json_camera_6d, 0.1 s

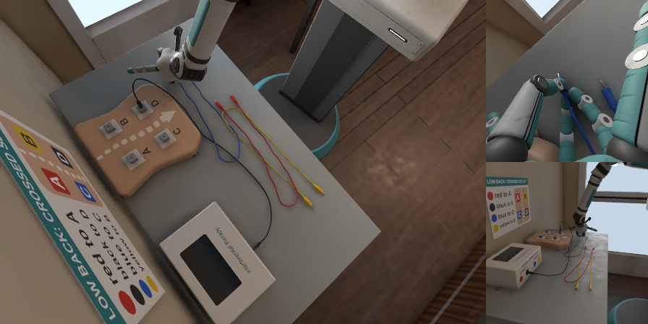R -267 -334 886, -51 -32 80, 38 75 54, 9, tips 0 -15 147, 112 -37 130, 7 7 146, -8 10 147, -112 -37 130. Base. Camera 804, 11 -28 -95
{"arm": {"position": [-0.267, -0.334, 0.886], "rotation": [0.775, -0.574, 0.263, 0.375, 0.754, 0.539], "gripper": 0.009, "thumb": [0.000, -0.015, 0.147], "index": [0.112, -0.037, 0.130], "middle": [0.007, 0.007, 0.146], "ring": [-0.008, 0.010, 0.147], "little": [-0.112, -0.037, 0.130]}, "base": [0.000, 0.000, 0.000]}

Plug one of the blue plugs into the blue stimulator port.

{"arm": {"position": [-0.266, -0.334, 0.883], "rotation": [0.775, -0.575, 0.262, 0.376, 0.753, 0.540], "gripper": 0.000, "thumb": [0.000, -0.013, 0.145], "index": [0.111, -0.036, 0.131], "middle": [0.003, 0.004, 0.144], "ring": [-0.004, 0.005, 0.144], "little": [-0.111, -0.037, 0.131]}, "base": [0.000, 0.000, 0.000]}
